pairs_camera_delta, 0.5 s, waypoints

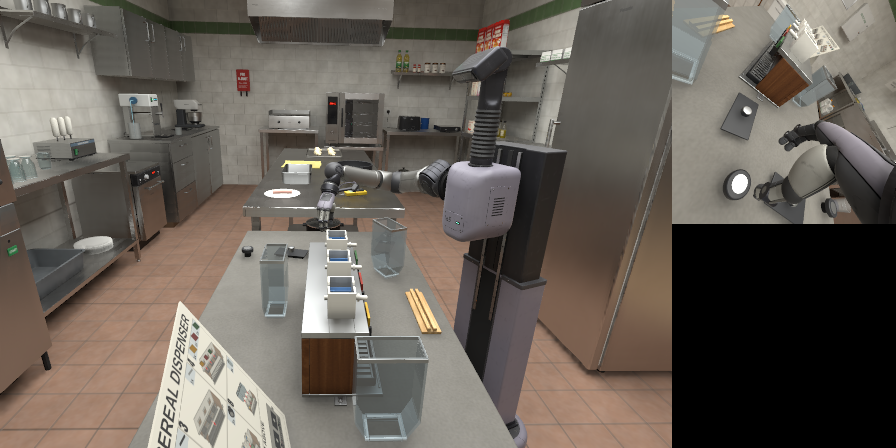R -30 6 1329, -2 95 32, -32 30 -90, 58, tips 13 4 105, 20 74 105, 5 75 106, -8 34 55. Base. Camera 563, 2 -94 -33

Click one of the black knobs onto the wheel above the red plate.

position x=-3 y=+52 z=+36 rotation rx=+0.7 ry=-14.1 rz=-4.9 grip=+1 thumb thumb_x=+0 thumb_y=+0 thumb_z=+0 index index_x=+0 index_y=+0 index_z=+0 middle middle_x=+0 middle_y=+0 middle_z=+0 ring ring_x=+0 ring_y=+0 ring_z=+0 | base forward=+0 left=+0 turn_left=+0.0
